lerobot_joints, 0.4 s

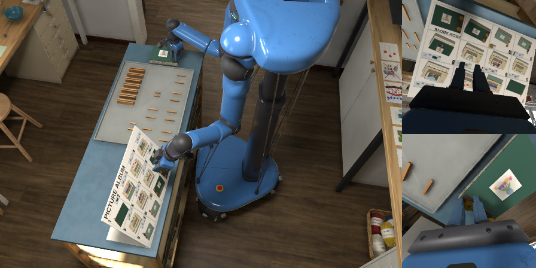R joints 24 -4 107 0 -103 108, 383 -352 54, 0 0 -100, 74 -67 0, 22. L joints 49 -6 133 23 -106 -39, 370 423 210, 50 0 -87, 0 100 0, 22. Torso joints 802. Base. Camera 155 1089 1510, 3 -54 -84, -100 -6 1
{"right_j1.pos": 24.3, "right_j2.pos": -3.7, "right_j3.pos": 106.6, "right_j4.pos": 0.1, "right_j5.pos": -102.8, "right_j6.pos": 108.1, "right_grip.pos": 24, "left_j1.pos": 49.0, "left_j2.pos": -5.9, "left_j3.pos": 133.2, "left_j4.pos": 23.0, "left_j5.pos": -105.5, "left_j6.pos": -38.7, "left_grip.pos": 23, "t1.pos": 801.6, "forward.pos": 0.0, "left.pos": 0.0, "turn_left.pos": 0.0}

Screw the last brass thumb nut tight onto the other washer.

{"right_j1.pos": 24.3, "right_j2.pos": -3.7, "right_j3.pos": 106.1, "right_j4.pos": 0.0, "right_j5.pos": -102.2, "right_j6.pos": 118.6, "right_grip.pos": 0, "left_j1.pos": 48.8, "left_j2.pos": -5.9, "left_j3.pos": 133.3, "left_j4.pos": 22.9, "left_j5.pos": -105.5, "left_j6.pos": -38.6, "left_grip.pos": 23, "t1.pos": 801.3, "forward.pos": 0.0, "left.pos": 0.0, "turn_left.pos": 0.0}
